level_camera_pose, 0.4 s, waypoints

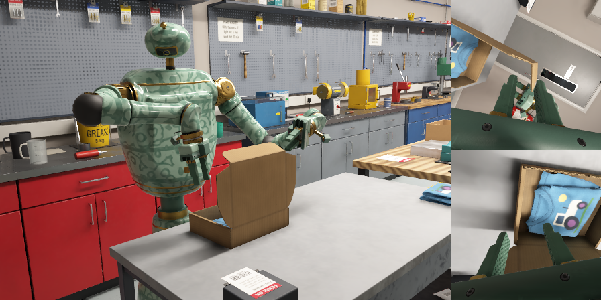R -87 330 1235, 17 99 -3, 47 -5 88, 48. L 210 248 1358, -57 27 -78, 0 -95 -33, 25. Base. Camera 525, -1 19 98, 100 4 0
R478582559517599497547495588048 L553562590443527422500405467025 B500500500

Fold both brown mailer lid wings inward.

R476575551525597501525493597040 L556561591451541423513416447025 B500501500
